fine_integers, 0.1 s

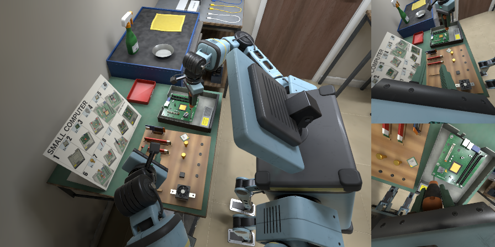R 465 -244 174, 0 3 -100, 56 -83 -2, 33. L 528 133 325, 16 -79 -59, -87 17 -47, 35. Base. Camera 365 416 911, 11 -57 -81, -98 -20 0
46462,-24398,17421,-29764,-9152,-204,3311,52843,13294,32527,13771,-21250,12010,3469,0,0,0

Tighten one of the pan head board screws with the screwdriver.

46487,-24447,17449,-26624,-16199,-91,0,52843,13315,32533,13771,-21247,12010,3469,3,-18,0
